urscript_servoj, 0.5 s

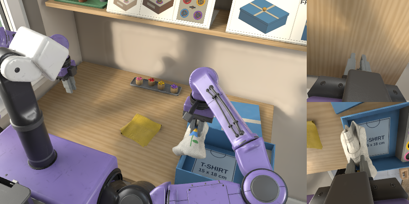R joints 133 72 70 116 -22 -129 91, 413 -305 175, 1 0 -100, 1 -100 0, 14. L joints 155 23 9 98 -3 -71 -60, 512 283 112, 0 -9 -100, -100 -1 0, 16. Torso joints 567. Base. Camera -247 -410 841, 71 28 -64, 38 -93 1
servoj([2.3275, 1.2516, 1.2202, 2.0292, -0.3887, -2.2578, 1.5851]) # right
rq_move(216) # right
servoj([2.7132, 0.4010, 0.1511, 1.7136, -0.0456, -1.2437, -1.0409]) # left
rq_move(212) # left
set_torso([0.567])
set_base([0.000, 0.000, 0.0000])

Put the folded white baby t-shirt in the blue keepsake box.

servoj([2.3221, 1.4365, 1.1663, 1.9875, -0.4828, -2.3362, 1.4198]) # right
rq_move(228) # right
set_base([0.000, 0.000, 0.0002])
